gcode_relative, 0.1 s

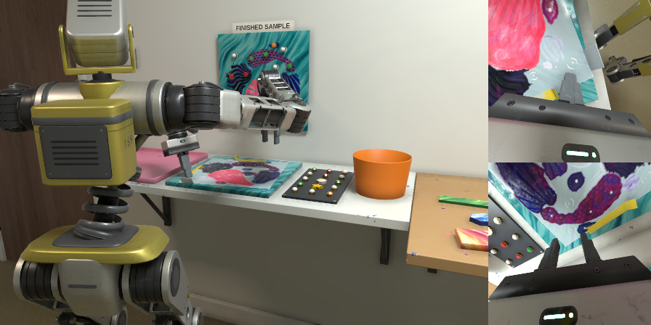R 531 -370 112, 4 -1 -100, 60 80 2, 40. L 380 -103 31, -23 -25 -94, -66 75 -5, 0. Base. Camera -869 -394 416, 96 8 -27, 8 -100 -2

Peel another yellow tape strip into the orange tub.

T1 G91 G1 X13.1 Y20.4 Z-5.2 A0.1 B0.3 C3.8 S40.4
